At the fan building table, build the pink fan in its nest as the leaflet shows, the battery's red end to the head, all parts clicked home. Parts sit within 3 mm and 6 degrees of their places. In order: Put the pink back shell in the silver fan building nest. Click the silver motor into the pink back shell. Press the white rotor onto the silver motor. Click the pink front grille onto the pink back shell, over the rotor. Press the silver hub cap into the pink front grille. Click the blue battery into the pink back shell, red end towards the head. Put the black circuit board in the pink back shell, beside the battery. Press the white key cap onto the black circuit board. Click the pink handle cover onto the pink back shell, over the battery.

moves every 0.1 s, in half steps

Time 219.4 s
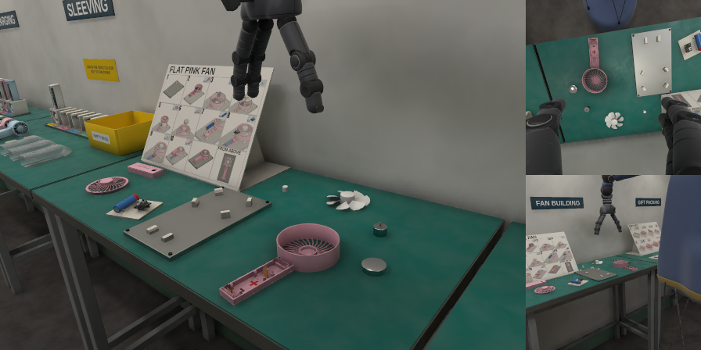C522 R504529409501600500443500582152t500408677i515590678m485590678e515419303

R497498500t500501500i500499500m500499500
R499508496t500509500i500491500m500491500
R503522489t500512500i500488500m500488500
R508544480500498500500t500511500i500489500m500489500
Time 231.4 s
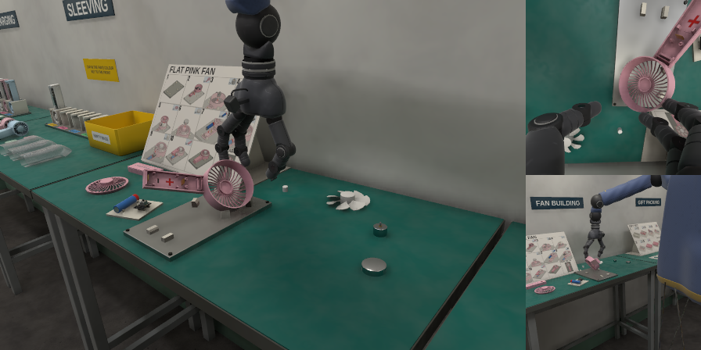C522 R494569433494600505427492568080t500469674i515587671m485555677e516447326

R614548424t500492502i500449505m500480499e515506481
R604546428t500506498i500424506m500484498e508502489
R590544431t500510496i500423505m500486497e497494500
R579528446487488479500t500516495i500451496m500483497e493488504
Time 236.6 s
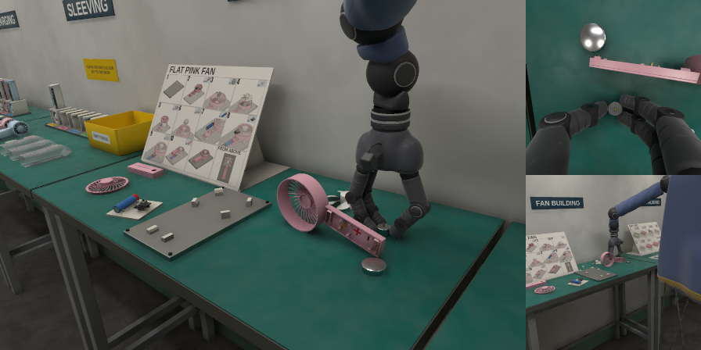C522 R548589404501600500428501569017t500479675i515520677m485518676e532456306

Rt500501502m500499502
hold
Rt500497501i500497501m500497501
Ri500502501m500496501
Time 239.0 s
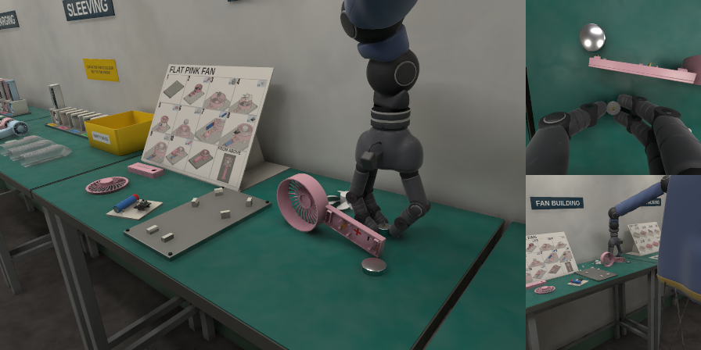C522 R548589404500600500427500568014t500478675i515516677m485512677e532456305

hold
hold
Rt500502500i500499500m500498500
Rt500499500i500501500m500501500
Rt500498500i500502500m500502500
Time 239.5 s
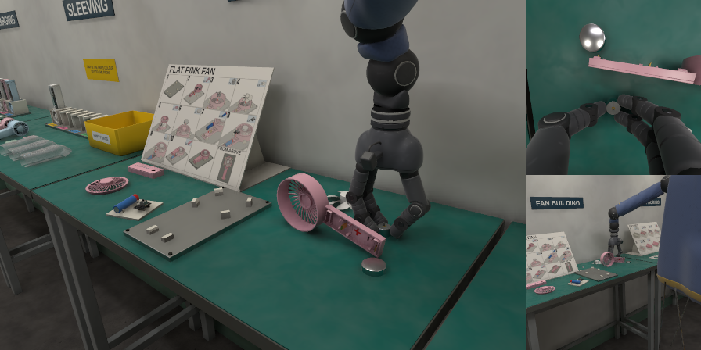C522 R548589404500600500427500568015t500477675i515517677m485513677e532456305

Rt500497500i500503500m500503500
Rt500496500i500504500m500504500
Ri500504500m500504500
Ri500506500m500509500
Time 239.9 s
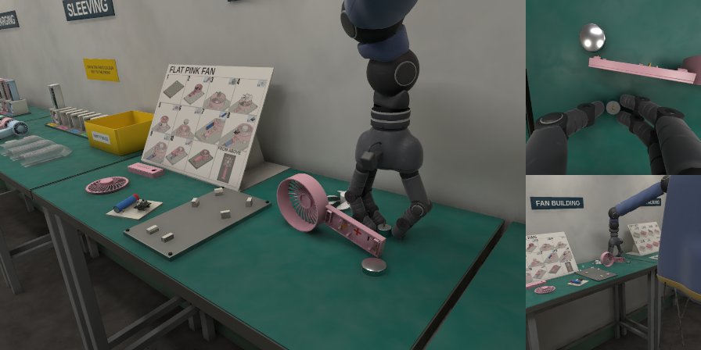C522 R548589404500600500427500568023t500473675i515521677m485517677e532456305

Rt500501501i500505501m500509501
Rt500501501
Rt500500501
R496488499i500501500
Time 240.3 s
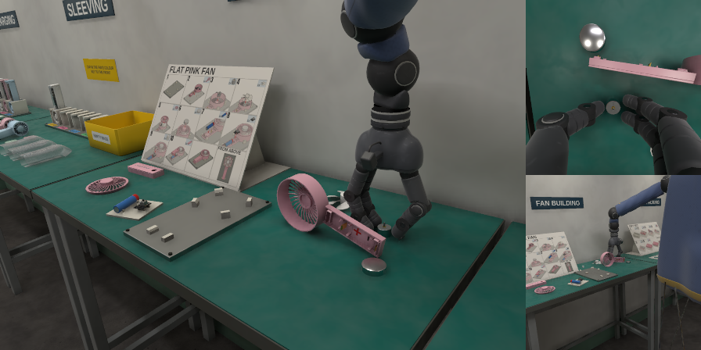C522 R548589404500600500427500568029t500474676i515525678m485525678e532456305

R496476499m500501500
R497472500
R500480500
R497490500
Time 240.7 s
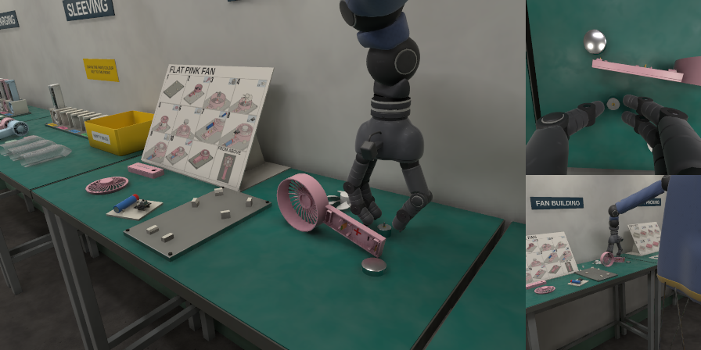C522 R548585404500600501427500568030t500473676i515525678m485525678e532453304

R497496500
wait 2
Rt500501500m500499500
R504508499i500499500
R510518496t500504499i500497499m500496499
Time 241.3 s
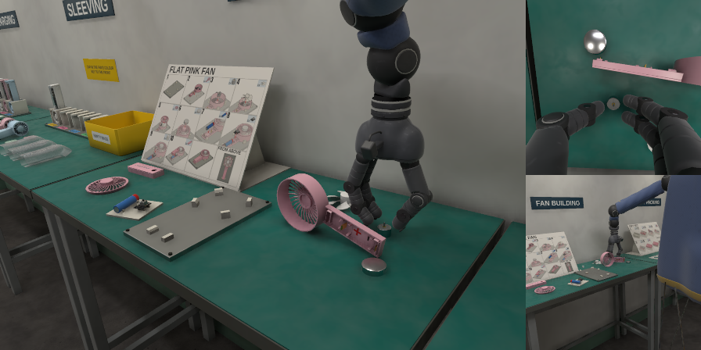C522 R548585404500600500427500568029t500474676i515525678m485525678e532454304

R510526496t500501500i500499500m500499500
R503526497t500503499i500497499m500497499
R497516500t500500501i500500501m500499500
Rt500503500i500498500m500497500
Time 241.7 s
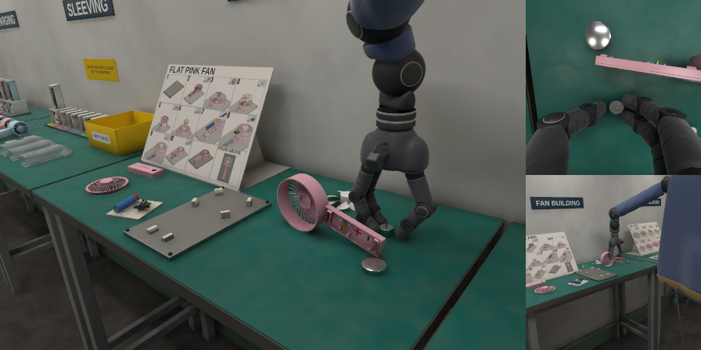C522 R550589403500600500427500568025t500476676i515523677m485523677e532457305

Rt500506499i500496499m500496499
R497510500499500501500t500507498i500495499m500495499
hold
hold
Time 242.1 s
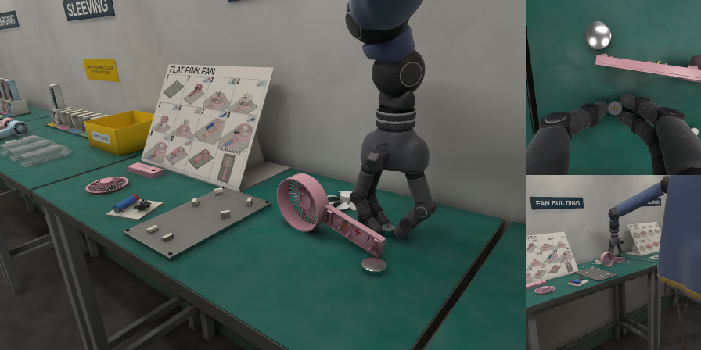C522 R550589403500600499427501569017t500480675i515520677m485518676e532457306

Rt500504500i500497500m500498500
hold
R497498500500500500500
Rt500504499i500496499m500498500
Rt500505499i500495499m500497500
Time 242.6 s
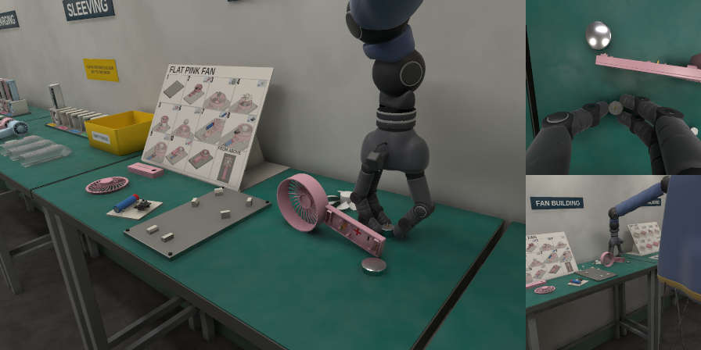C522 R550589403500600499427500569014t500481675i515520677m485517677e532457305

hold
R497496500i500494499
Rt500505498
Rt500506498i500493498m500497499
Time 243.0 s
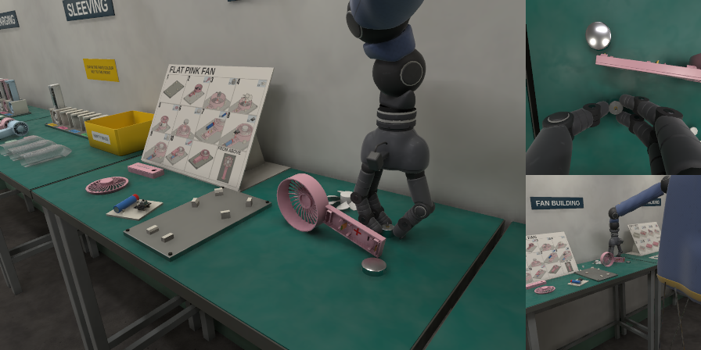C522 R550589403500600500427500569013t500482675i515519678m485516677e532457305

hold
hold
Rt500502499i500497499m500499499
Rt500499500i500501500m500501500
Rt500498500i500502500m500502500
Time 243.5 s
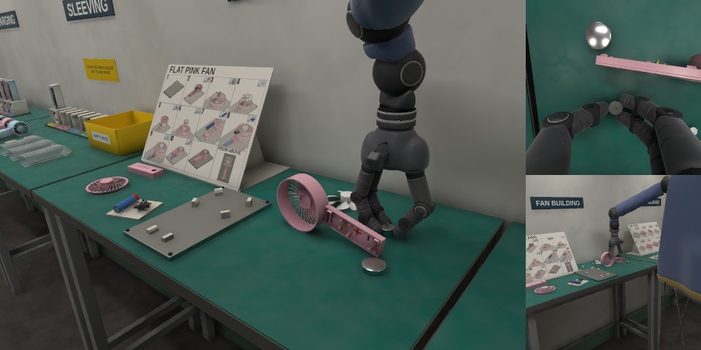C522 R550589403500600500427500569015t500481676i515520678m485516677e532457305

Rt500497500i500503500m500503500
hold
R497498500m500502500
R497510500
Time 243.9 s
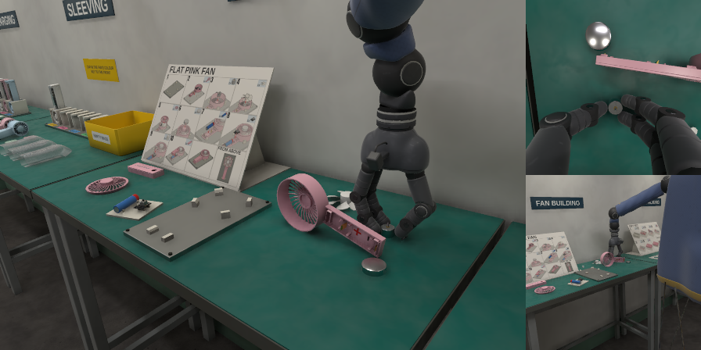C522 R550589403500600500427500569019t500478676i515522678m485519677e532457305

R494526500t500499501m500502501
R494532500t500502501i500497501m500498501
hold
R496532499m500498501
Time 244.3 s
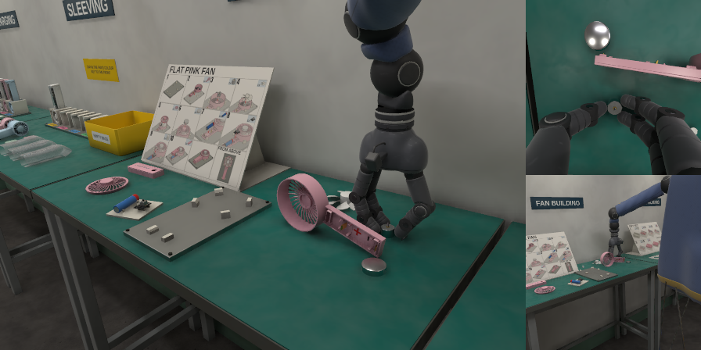C522 R550589403501600500427501569019t500478676i515521677m485518677e532457306

Ri500497501m500497501
R497534497t500503501i500496501m500496501
hold
Rt500504500i500496500m500496500
Rt500505500i500495500m500495500
Rm500495500
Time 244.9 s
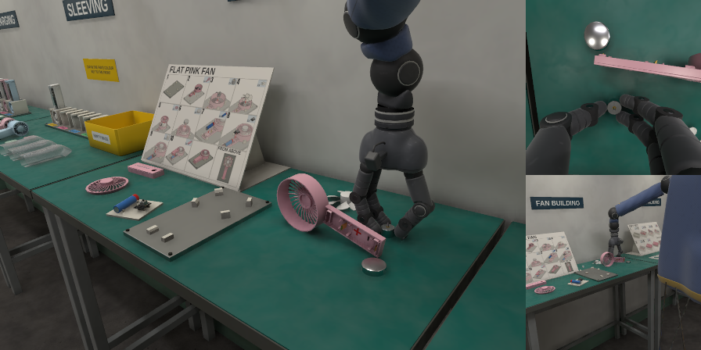C522 R550589403501600500427501569017t500478677i515519678m485515678e532458306

Ri500495500m500495500
Rt500505500i500495500m500495500
Rt500501500i500495500m500495500
Ri500495500m500499500
Rt500502499i500499499m500499499
Rt500506499i500497499m500497499
Rt500509498i500495498m500495498
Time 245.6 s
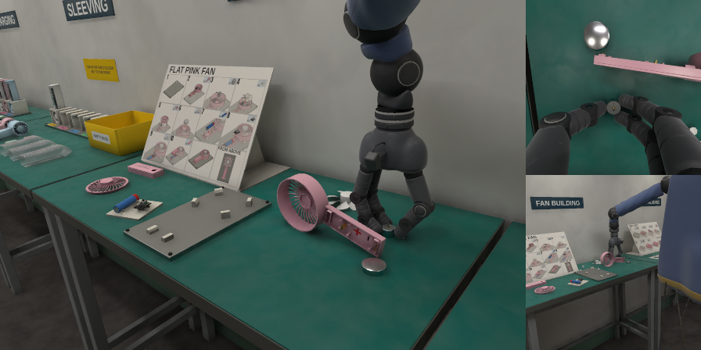C522 R550589403501600499428501569016t500478676i515518677m485513677e532458306

Rt500509498i500494499m500494499
Ri500494499
Rm500495499
hold
R499498501500500500500
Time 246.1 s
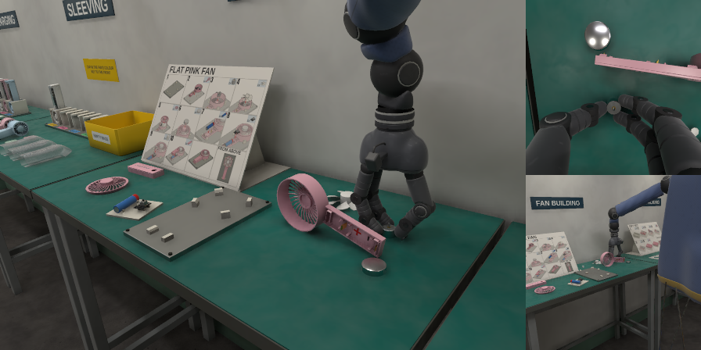C522 R550589403501600499428501569013t500479675i515517677m485511677e532458306

hold
hold
hold
hold
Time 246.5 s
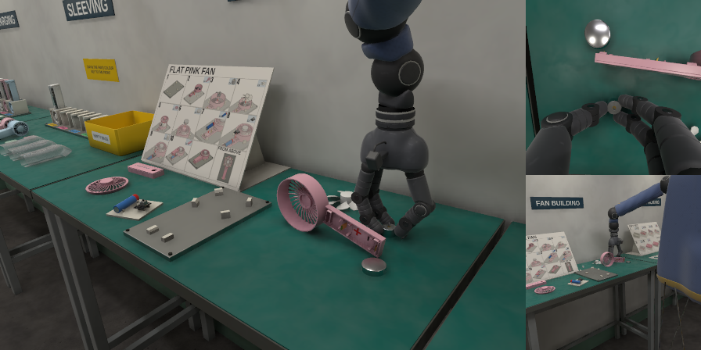C522 R550589404501600499428501569012t500480676i515517678m485511677e532457306

R497494500
hold
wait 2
R497498500t500506498
Rt500503499i500497499m500498499
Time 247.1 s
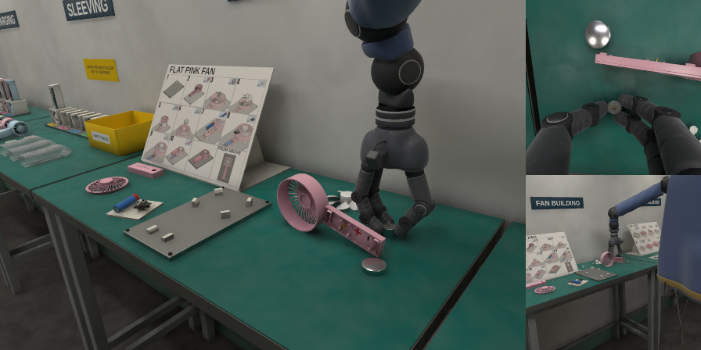C522 R550589403501600499428501569012t500480676i515517678m485511678e532457305

Rt500499500i500501500m500501500
Rt500498500i500502500m500502500
Rt500497500i500503500m500503500
Rt500496500i500504500m500504500
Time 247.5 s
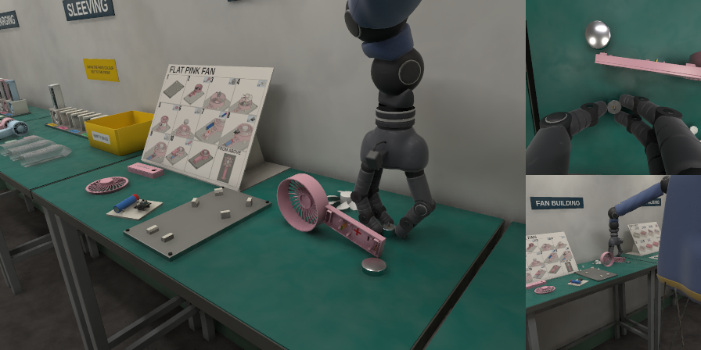C522 R550589403501600499428501569015t500478676i515519678m485512678e532457305

Rt500494500i500506500m500512500
Rt500496500
Rt500499500
hold
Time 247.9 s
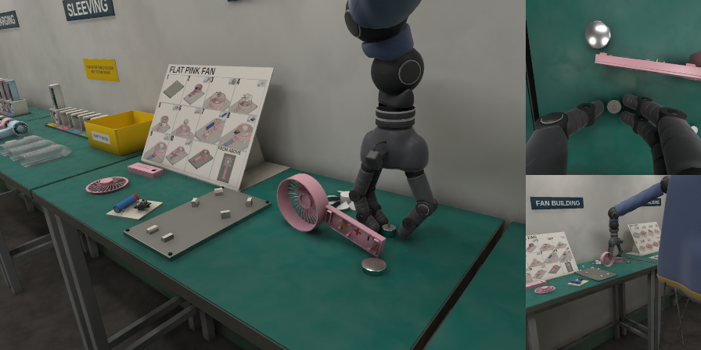C522 R550589403501600499428501569029t500473676i515525678m485523678e532457305

Rm500502500
R496500499
R494506497501498501500t500499500
R494498497
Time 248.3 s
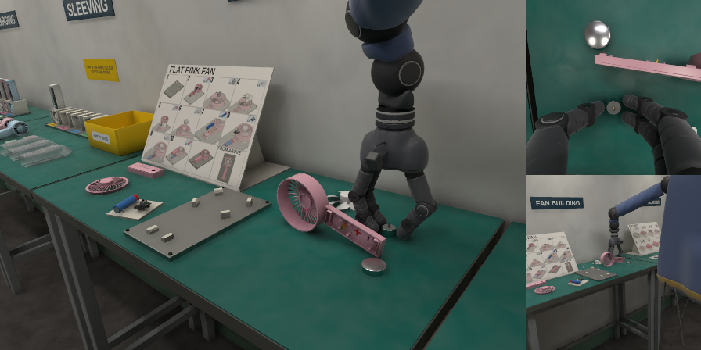C522 R550589403500600500427500568029t500474676i515525678m485525678e532457305

R494482497
R497476500
R497478500
hold
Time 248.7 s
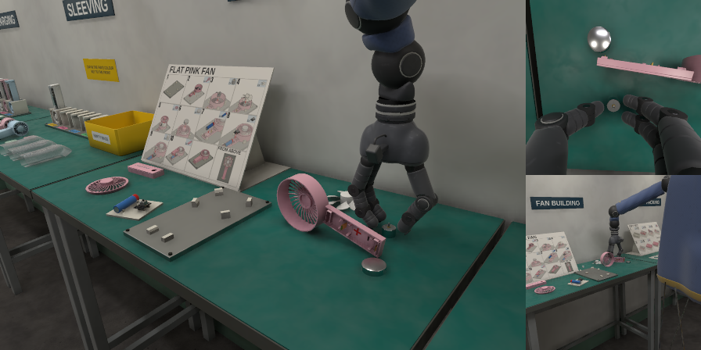C522 R550586403500600500427500568030t500473676i515525678m485525678e532455304

hold
hold
R497478500t500494500i500506500m500506500
R497458500t500486500i500515500m500515500
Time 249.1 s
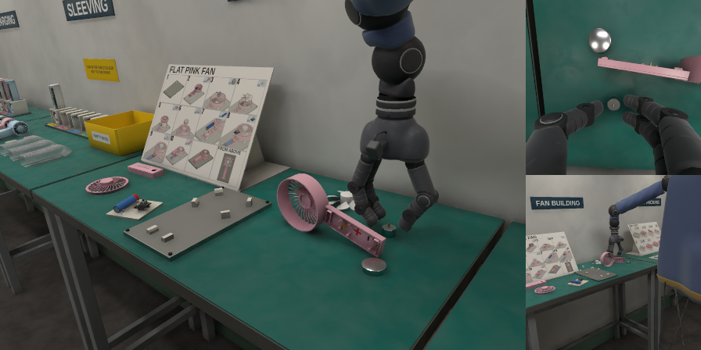C522 R550583403500600500427500568035t500470676i515528678m485528678e532455303

R499436501497492503500t500478500i500522500m500522500
R497424500496480507500t500474500i500526500m500526500e477458514
R496422501490464510500t500473500i500528500m500528500
R490428501487450513500t500478500i500523500m500523500
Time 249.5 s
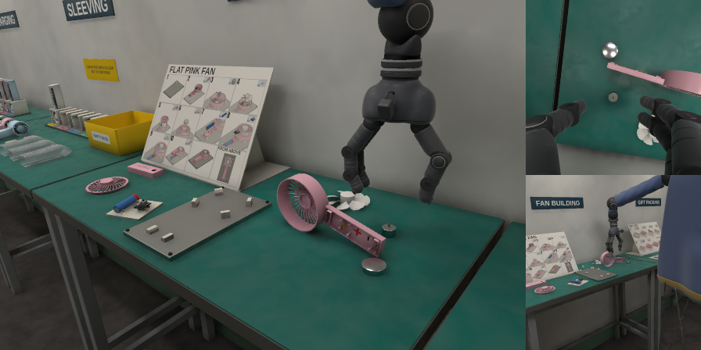C522 R549568403495600495415499553096t500440677i515558679m485558678e528445305

R480440500483442514500
R473450496480442511500
R465460493479442510500
R460468492479440507500e417462590
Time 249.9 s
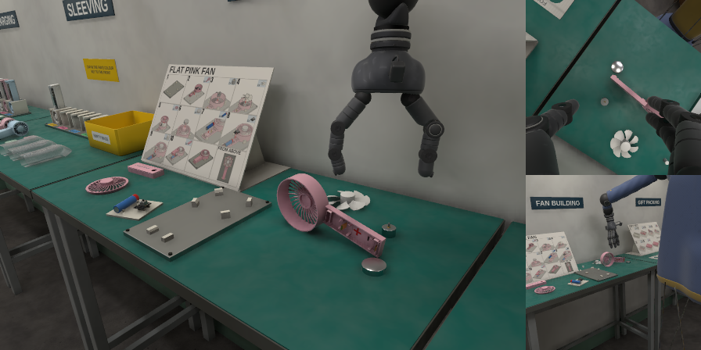C522 R545560402492598481402495519115t500431676i515568678m485568678e516435318

R457478489479440504500
R455484489476442502500
R453492488476442499500
R455494489477442497500
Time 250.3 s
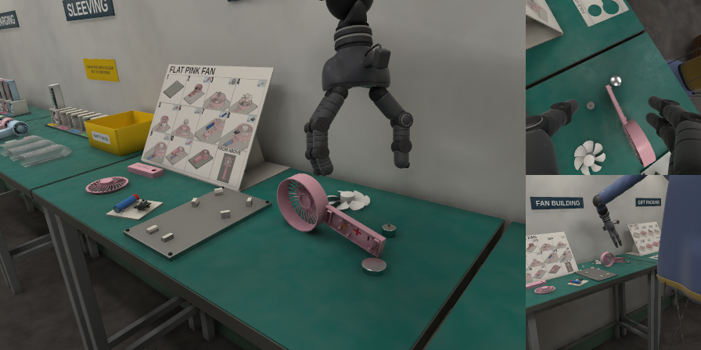C522 R536556399501593464403493477115t500431676i515568678m485568678e498427334

R456496488477442495500e433488554
R455496486479442493500e437488547
R455496486479442490500e437482539
R455496486482444487500e454486527
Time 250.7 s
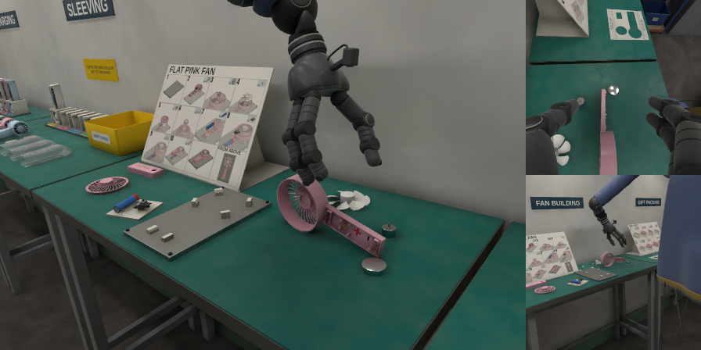C522 R527555395526586455424490436115t500430676i515568678m485568678e484421342

R453496488483442486500e456482519
R456498485484442485500
R455498483486442483500e458478512
R453498485487442482500e475482503
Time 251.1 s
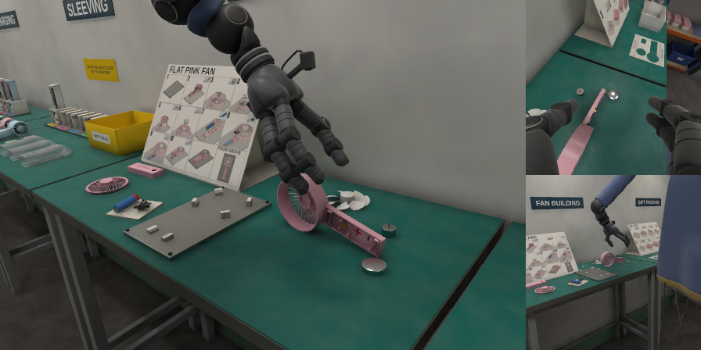C522 R520555393550578462451489413115t500430676i515568678m485568678e475415344

R453498485491442480500e468480505
R453502485493444479500
R453506488496444479500e470492510
R453510493497444480500e493506510
